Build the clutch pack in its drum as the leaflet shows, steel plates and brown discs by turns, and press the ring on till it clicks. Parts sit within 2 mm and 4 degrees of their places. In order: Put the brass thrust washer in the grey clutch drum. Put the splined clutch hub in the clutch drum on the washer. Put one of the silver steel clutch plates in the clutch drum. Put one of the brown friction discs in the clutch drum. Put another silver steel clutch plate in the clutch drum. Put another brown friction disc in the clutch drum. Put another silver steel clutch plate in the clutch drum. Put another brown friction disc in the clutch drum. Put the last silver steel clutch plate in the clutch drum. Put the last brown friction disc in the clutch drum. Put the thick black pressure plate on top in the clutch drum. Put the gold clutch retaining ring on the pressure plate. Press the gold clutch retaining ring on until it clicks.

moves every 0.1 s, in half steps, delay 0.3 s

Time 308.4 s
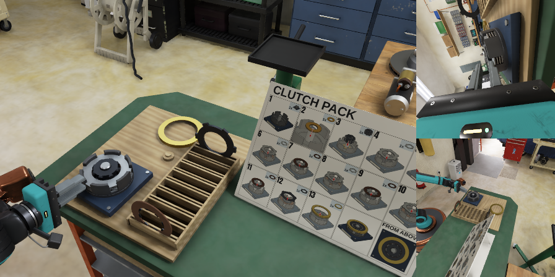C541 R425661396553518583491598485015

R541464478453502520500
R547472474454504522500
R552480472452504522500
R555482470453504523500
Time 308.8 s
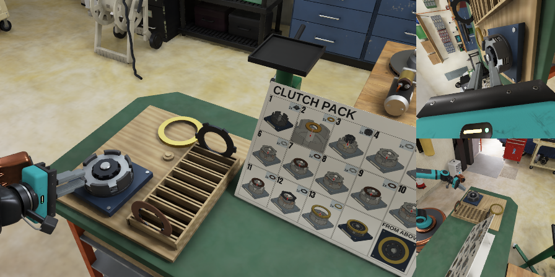C541 R428654393552541575481591464015

R555484470451504523500
R554484469451504522500
R553484471450504521500
R554484470452502521500
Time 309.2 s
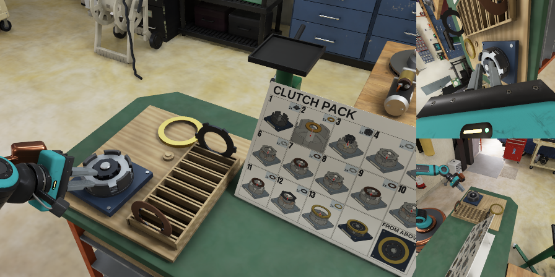C541 R436651389547563561470577444015

R554484469452504521500
R554486469452504521500
R554484469453504521500
R557486470451504522500
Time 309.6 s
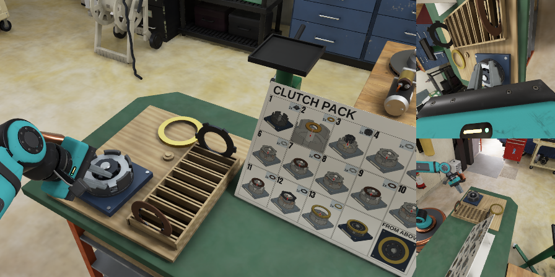C541 R445648385540582542461556427015

R558484469451504523500
R559488470452504520500
R555492472456504519500
R551502472461504516500
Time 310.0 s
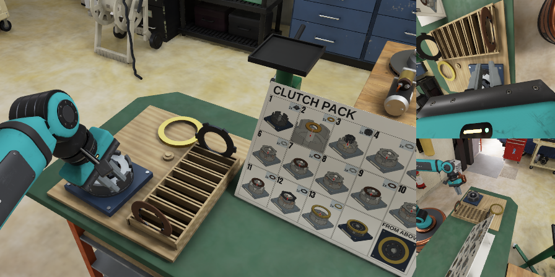C541 R453646380530593519455532416015

R542520476470504512500
R533534480479504508500
R520538486
R511530490494502501500
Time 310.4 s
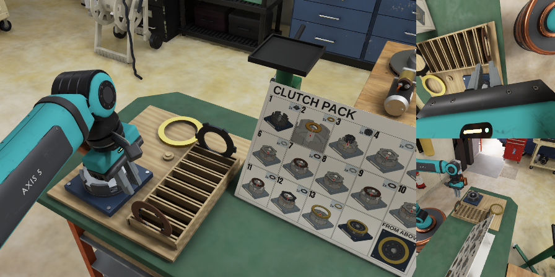C541 R462646376520598498452507413015

R506518495
hold
hold
hold
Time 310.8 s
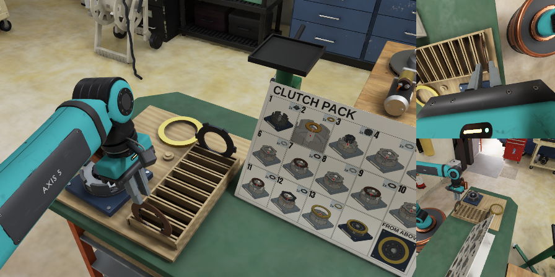C541 R465651374517598490451500413015

hold
R501512497499500498500
R503524496
R504530496498500496500
R504526496
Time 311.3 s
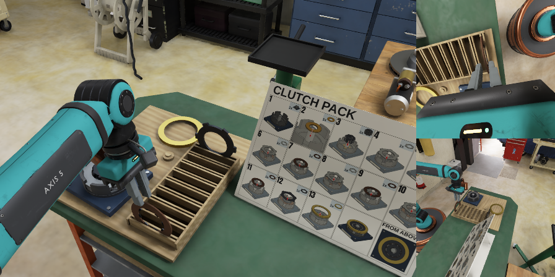C541 R465652374517598490450500413015

R503516496
hold
hold
hold
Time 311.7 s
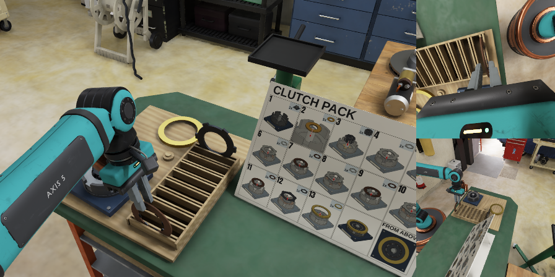C541 R466656374519598489450500413015

R500498496500500500485
hold
hold
R499498498
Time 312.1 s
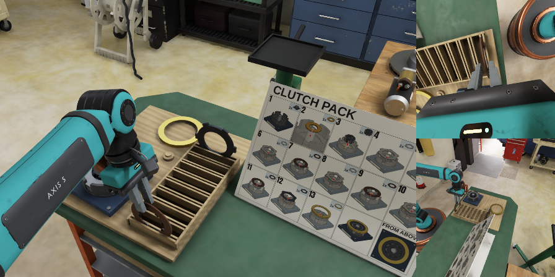C541 R466657374519598489450500413015

R499484498
R499460498
R486436507
R460418522
R429414537
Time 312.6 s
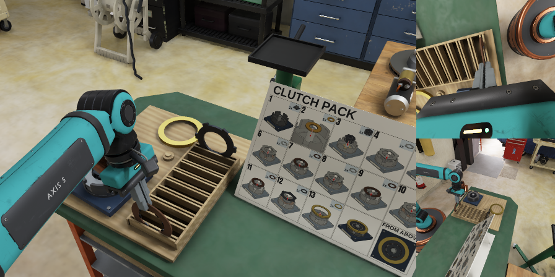C541 R466657374519598489450500413002

R405416551
R395426558505500497500
R397442557517498494500
R412460552530498488500
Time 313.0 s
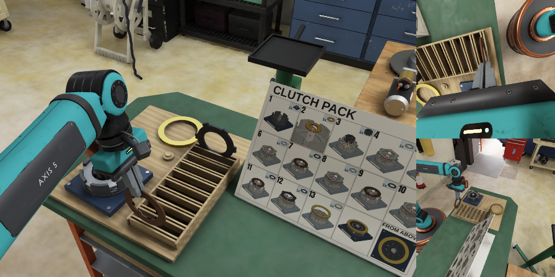C541 R462647377519598489450500413002

R432478540540496483500
R451494528548496479500
R467506520550494478500
R475510516551494478500
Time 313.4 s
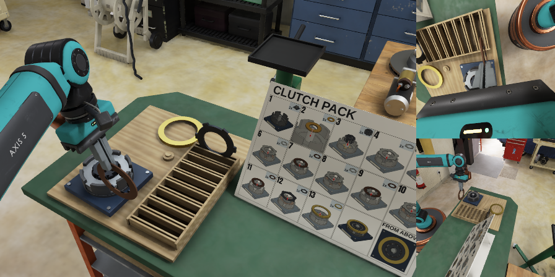C541 R446637386522597495451506413002

R478514515552494478500
R480514514552496479500
R480516514552494479500
R481518515552494479500
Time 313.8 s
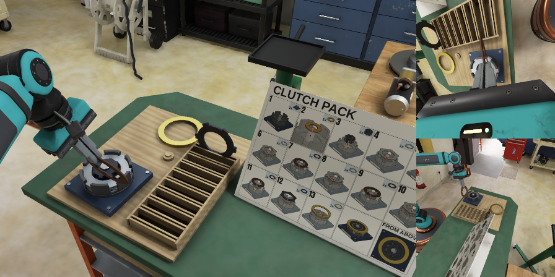C541 R440637390533593518455532417002

R480520515553494476500
R481522517553494477500
R481522517551496478500
R482522518551494477500
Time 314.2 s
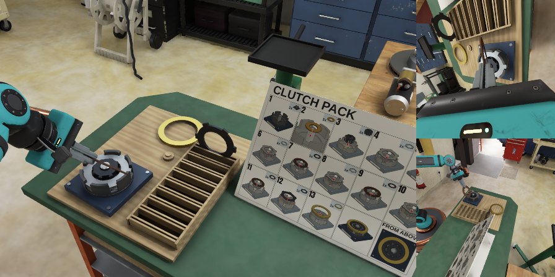C541 R437640393542580542462558428002

R482524518551494477500
R480526521551494477500
R480528522551494477500
R480532523547494478500
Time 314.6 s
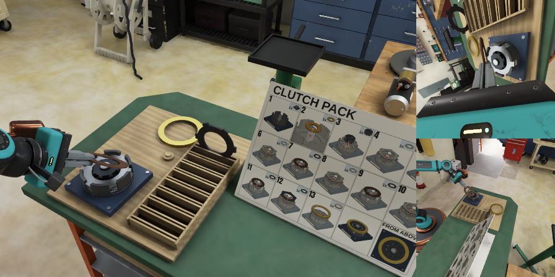C541 R434643396550560562471579446002

R482538524546494478500
R485544520540494482500
R485554515532496487500
R490554511521496490500
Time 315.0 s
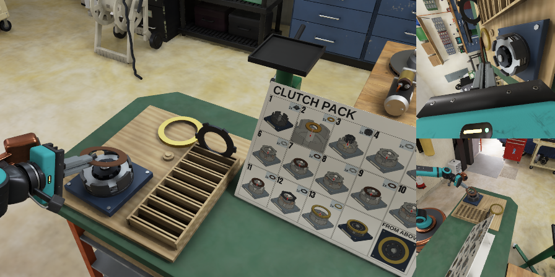C541 R432647400554535576483593469002

R494548505512498495500
R498532501
hold
hold
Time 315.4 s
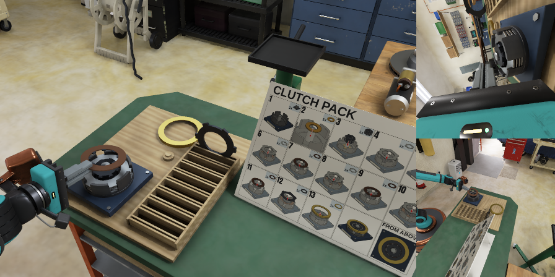C541 R429655403554516582492599486002

hold
hold
hold
R500500497
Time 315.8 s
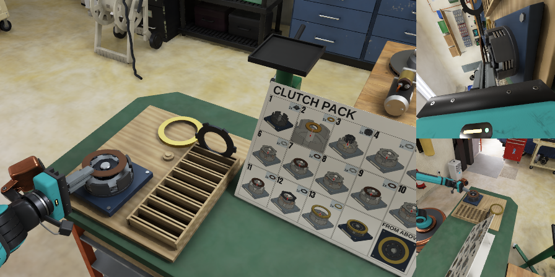C541 R429659403554514583493599488002

R499504496501498502500
R499508496
R499510496
R500510496
R499510494
R499508494
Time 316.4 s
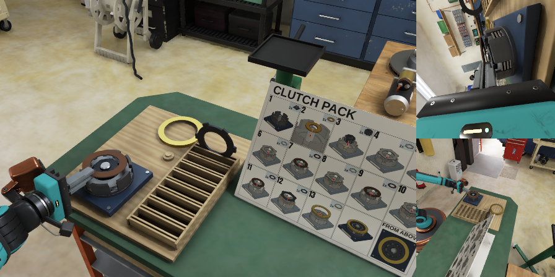C541 R429660403554514583492599488002

R499506494
hold
R497504495
hold
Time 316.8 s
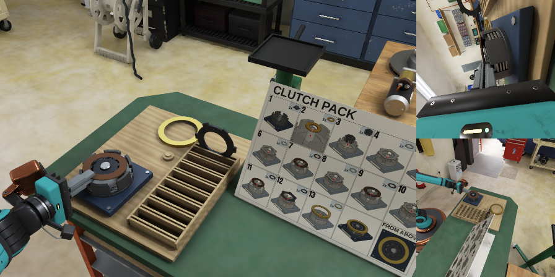C541 R429662403553514584492599489002

hold
R501496497500500500500
hold
hold
